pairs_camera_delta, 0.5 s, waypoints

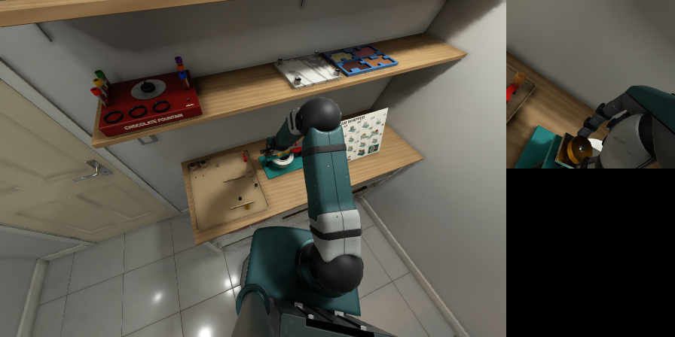R 98 -100 989, 0 52 85, -13 -84 52, 8, tips 6 31 125, 24 64 126, 7 44 70. Base. Head 10 58. Camera 963, 0 -53 -85

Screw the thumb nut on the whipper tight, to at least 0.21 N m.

position x=+0 y=+1 z=+0 rotation rx=-0.2 ry=-0.1 rz=+0.0 grip=+2 thumb thumb_x=+10 thumb_y=-4 thumb_z=+0 index index_x=-9 index_y=+2 index_z=+0 middle middle_x=+0 middle_y=+0 middle_z=-1 | base forward=+0 left=+0 turn_left=+0.0 | head pan=+0.1 tilt=+0.0
